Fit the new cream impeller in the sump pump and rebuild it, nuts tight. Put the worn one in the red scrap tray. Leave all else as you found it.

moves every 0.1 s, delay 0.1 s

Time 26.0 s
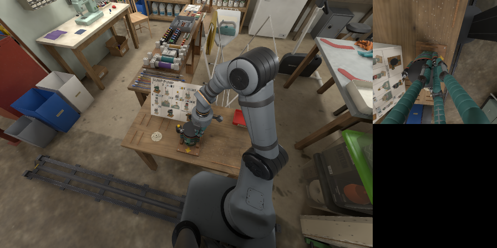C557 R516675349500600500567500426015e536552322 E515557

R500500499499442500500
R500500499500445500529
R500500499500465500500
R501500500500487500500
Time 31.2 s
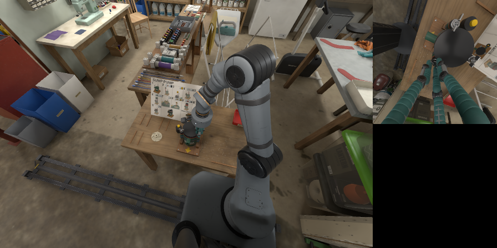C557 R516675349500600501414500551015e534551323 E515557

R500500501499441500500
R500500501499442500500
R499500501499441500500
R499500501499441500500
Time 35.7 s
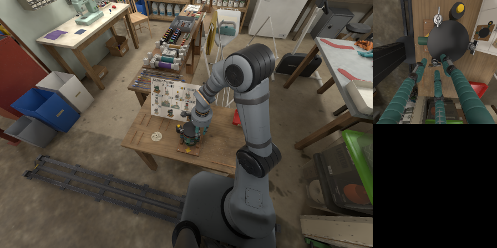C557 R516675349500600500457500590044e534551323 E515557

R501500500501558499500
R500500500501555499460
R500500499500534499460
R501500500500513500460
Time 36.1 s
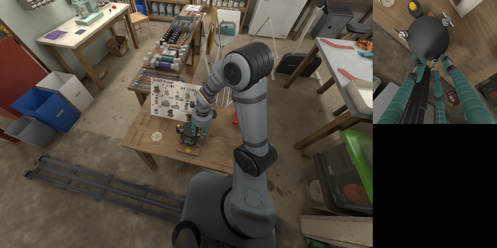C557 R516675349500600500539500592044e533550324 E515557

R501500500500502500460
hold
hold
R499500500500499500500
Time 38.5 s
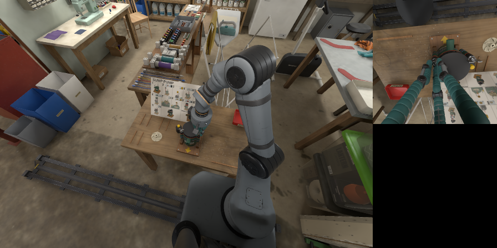C557 R516674349501600500412501452015e535552323 E515557

R499497499499445500500
R500497499499445500500
R500497499499445501500
R500497499499445501500
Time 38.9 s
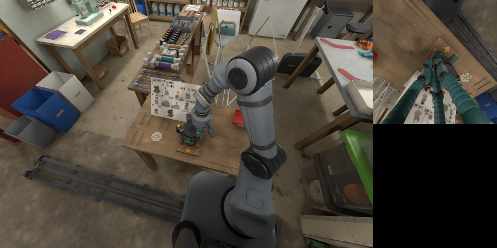C557 R515674349500600501475501403015e536552322 E515557

R500497499499444500500
R501496499499445500500
R501496500499445500500
R501496500499445500500
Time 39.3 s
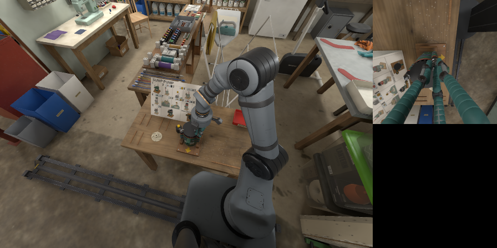C557 R516674348500600500554500416015e536552322 E515557

R501496500500448500500
R501497500500467500500
R501500500500488500500
hold
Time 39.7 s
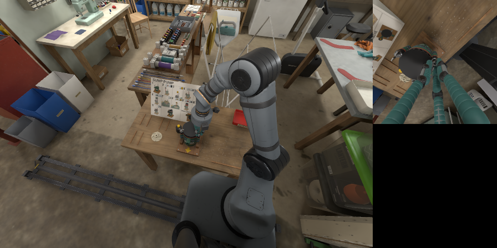C557 R516673349500600500595500469015e537552321 E515557

hold
R500500500500500500500
hold
R500498500
R500495500
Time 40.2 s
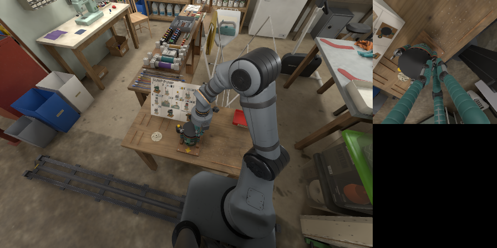C557 R516673349500600500595500470015e537552321 E515557

R503491502500501500500
R507487505500504500500
R514487512500509500500
R523489521500515500500
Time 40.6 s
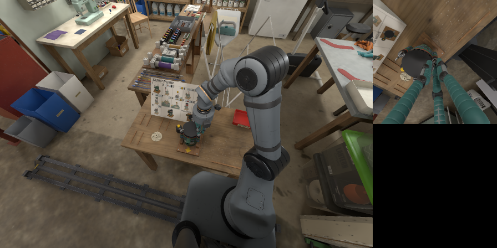C557 R518669350500600500594500466015e540550320 E515557

R532496528500520500500
R539505533500525500500
R537516531500528499500
R530527525501529499500
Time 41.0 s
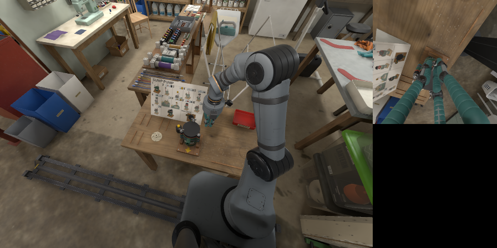C557 R532669362499600499579500438015e547551324 E515557

R521539517501529499500
R513550509501529499500
R508557504501529499500
R505560502502528500500e496542528
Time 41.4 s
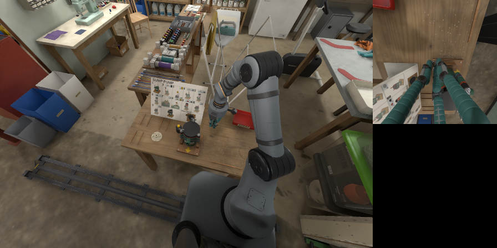C557 R540687369500600498545498411015e550562337 E515557

R504559501502526500500e497544524
R503555499501522500500
R502548499501516500500
R500541500501510500500
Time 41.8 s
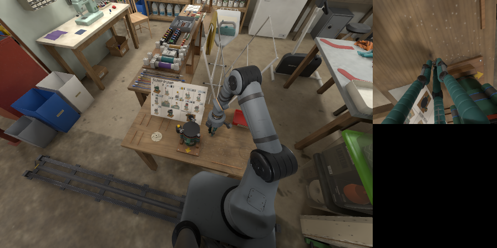C557 R542712369500600499511499401015e548581349 E515557

R499532500501505500500
R500523499
R500515500
R500508500
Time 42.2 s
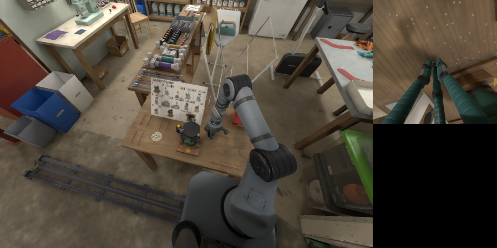C557 R543724369500600499505499400015e547593353 E515557

R500504500
hold
hold
R500503500500500500521
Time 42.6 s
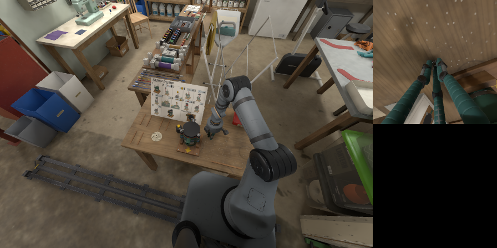C557 R543725369500600500505500400015e547595354 E515557

hold
hold
hold
hold
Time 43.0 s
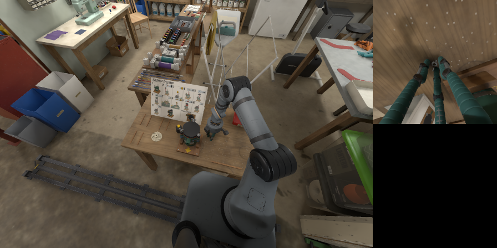C557 R543726369500600500505500400033e547595354 E515557

hold
hold
hold
R499497500
R499492500
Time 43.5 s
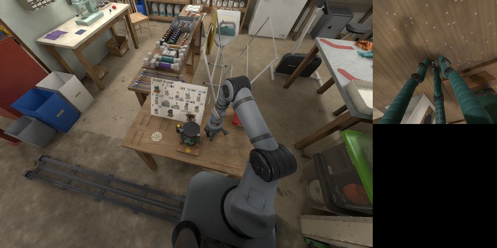C557 R543726369500600500505500400035e547595354 E515557

R500484500
R500477500500502500509
R500468499500508500500
R499461500499516500500
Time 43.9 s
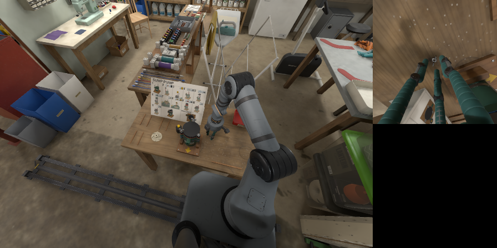C557 R542718369500600500502500400040e547589352 E515557

R497456500499529500500
R496453500500540500500
R496450499500548499500
R496447499499554499500
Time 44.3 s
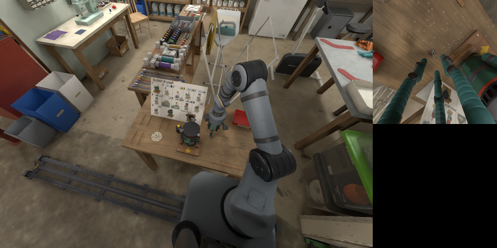C557 R541698369500600501457501410045e549573345 E515557

R495447499499556500500
R493450498499556500500
R487456497499557499500
R479464495499557499500
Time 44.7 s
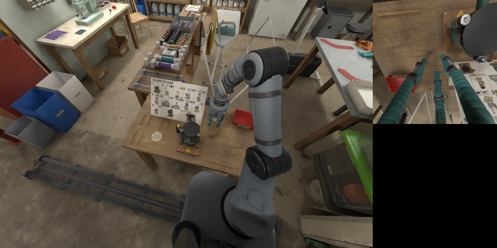C557 R539676368500600500404500471045e550557334 E515557

R468476492499556499500
R459486490500556499500
R452492488500557499500
R449496487500556500500
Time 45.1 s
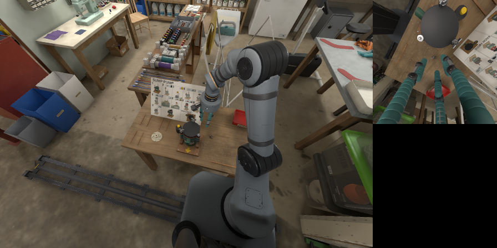C557 R524666365500600500414500552045e542551327 E515557

R449497486500556500500
R449498486500555499500
R453500488500551499500
R457504489500546500500
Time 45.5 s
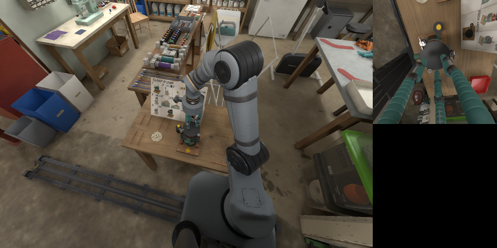C557 R502665359501600500479501598045e527550325 E515557

R468510492501535500500
R479515494500523500500
R490518497500512501500
R497518499500505501500
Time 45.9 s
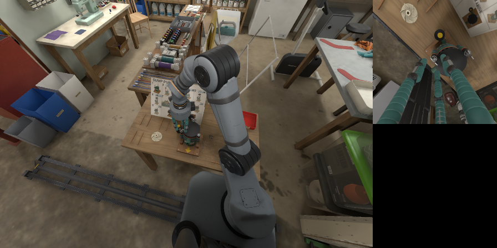C557 R490670356501600499525501597045e515552325 E515557

R500514500
R500509500501500500460
R500504500501499500460
R500501500500499500460
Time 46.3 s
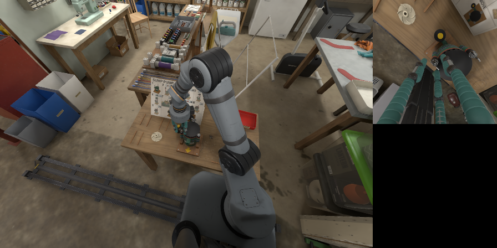C557 R490676355500600500527500596044e512555328 E515557

R500500500500500500460
R500500500500500500466
hold
hold
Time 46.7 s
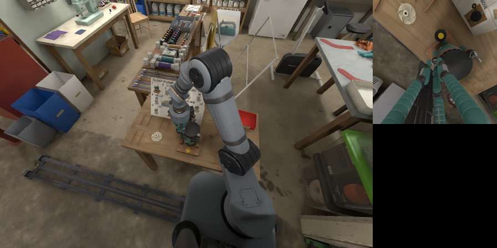C557 R490676355500600500526500597017e512555328 E515557

hold
hold
hold
hold
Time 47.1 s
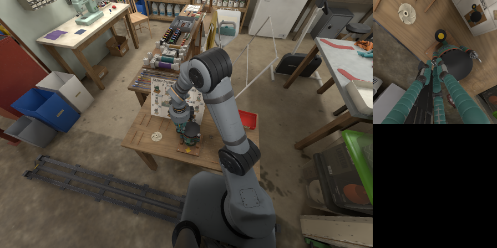C557 R490676355500600500526500597016e512555328 E515557

hold
R501499500499477500500
R502499500499454501500
R502499500499444501500
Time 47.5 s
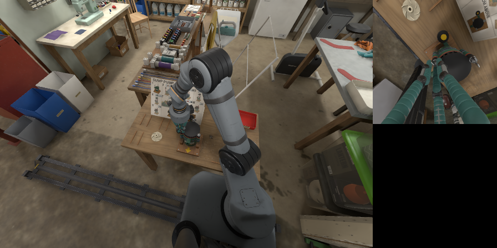C557 R490676355500600500504500600015e513555327 E515557

R502499501499443501500
R502499501499443501500
R501499502499443501500
R501499502499443500500
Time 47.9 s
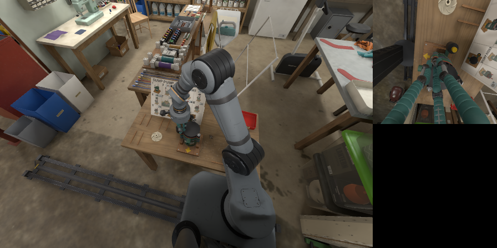C557 R490676355500600500428500569015e514556328 E515557

R501499502499443500500
R501499502499442500500
R500500502499443500500
R500500503499443500500
